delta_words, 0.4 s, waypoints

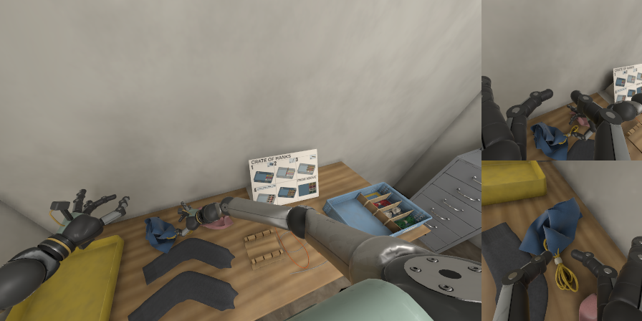R -294 736 397, -78 62 9, 1 -14 99, 29, tips 0 -24 145, 23 102 129, 0 23 147, -23 101 131. L -389 419 309, 17 21 96, 99 0 -17, 28, tips 0 24 145, 23 -103 129, 0 -22 147, -23 -102 129. Base. Camera 818, 0 64 77, 100 0 0

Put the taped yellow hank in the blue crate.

R left 7 down 67 near 1 ccw 5 open 6t500497500i500500500m500503500r500502498 L left 1t500500500i500500500m500500500r500500500 B500500500
